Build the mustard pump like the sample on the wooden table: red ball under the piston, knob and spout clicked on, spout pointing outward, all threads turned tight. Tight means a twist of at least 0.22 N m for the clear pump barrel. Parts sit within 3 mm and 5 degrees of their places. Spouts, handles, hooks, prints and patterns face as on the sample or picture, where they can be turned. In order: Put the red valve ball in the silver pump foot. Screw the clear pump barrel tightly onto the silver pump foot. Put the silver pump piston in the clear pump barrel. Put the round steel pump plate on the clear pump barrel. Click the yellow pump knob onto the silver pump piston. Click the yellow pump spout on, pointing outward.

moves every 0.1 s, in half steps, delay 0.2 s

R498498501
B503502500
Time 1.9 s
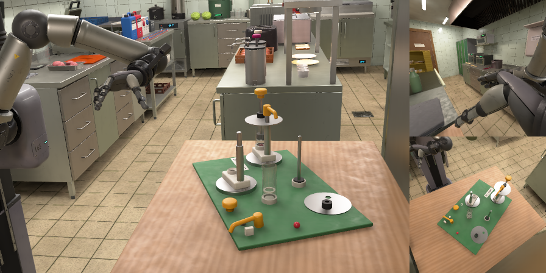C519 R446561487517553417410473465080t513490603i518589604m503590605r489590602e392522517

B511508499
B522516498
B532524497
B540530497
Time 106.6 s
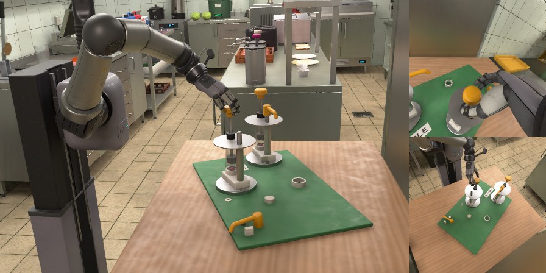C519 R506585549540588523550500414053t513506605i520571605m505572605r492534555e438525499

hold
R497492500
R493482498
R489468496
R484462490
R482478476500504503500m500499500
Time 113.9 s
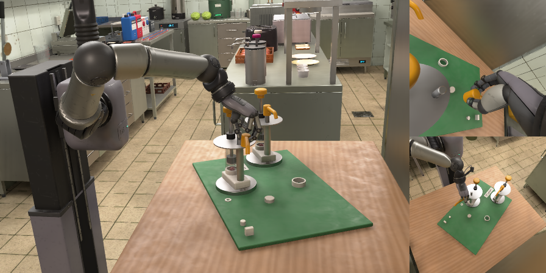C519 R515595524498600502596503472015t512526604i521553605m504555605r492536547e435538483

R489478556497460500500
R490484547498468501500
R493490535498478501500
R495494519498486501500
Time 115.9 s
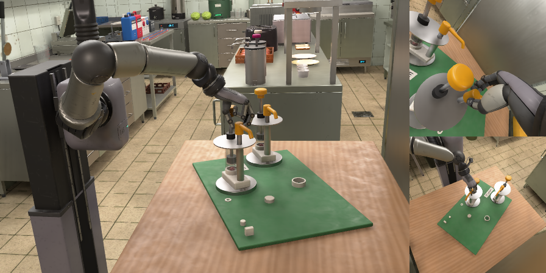C519 R512594537507600500600493500015t512526604i520553605m506555605r492536547e435537483

Rt504519493i498489496
hold
R500500503
R500506503
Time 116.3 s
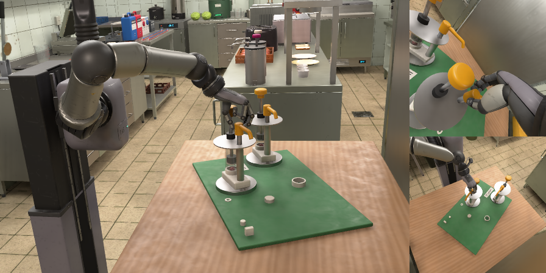C519 R512594537507600500600493500015t513526604i520553605m506555605r492536547e434537483

R498512504
R498516504
R500516503
R500518503
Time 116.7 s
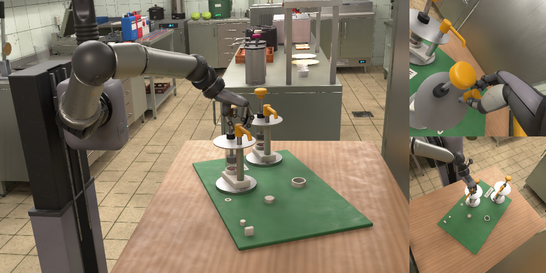C519 R512595537507600500600493500015t513526604i520553605m506555605r492536547e435538483

hold
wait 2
R500524503
R500532503
R500534503t502519493i498490497m499491497
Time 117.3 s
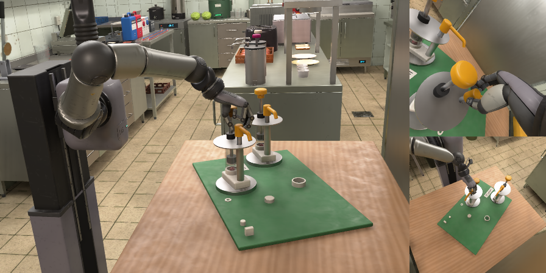C519 R512596537508600500600492500015t513526604i520553605m506555604r492536547e435538483

R500534503
R501534502
hold
hold
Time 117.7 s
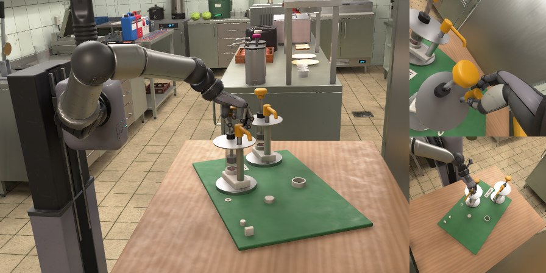C519 R512597537509600500600491500015t513527603i520553605m505556604r492536547e435538483

R503518500
R503508500
R503500500
R501496502
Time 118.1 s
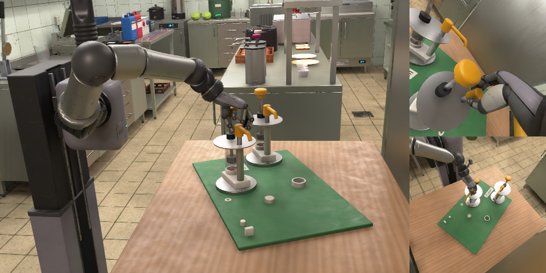C519 R512597537508600500600492500015t513527603i520553605m505556604r492536547e435538483

R501494502
R501494502
hold
hold
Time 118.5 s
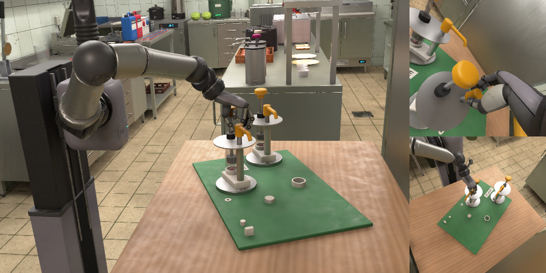C519 R512596537507600500600493500015t513527603i520553605m505556605r492536547e435538483

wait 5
R500500503
hold
hold
R500492503t503528487i498485494m500485493
R500484503498498501500t503530485i497484493m500484492
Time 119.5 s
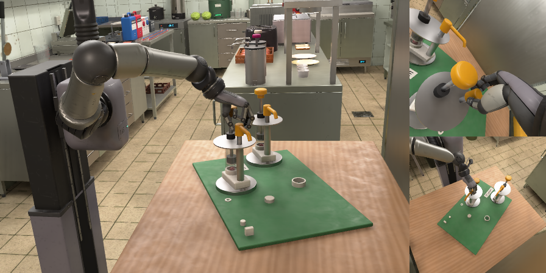C519 R512596537507600500600493500015t513527603i520553605m505556605r492536547e435537483

R498482504497494500500t503531484i497483493m500483492
R497486503496490498500
R497492503
R498496501497494497500
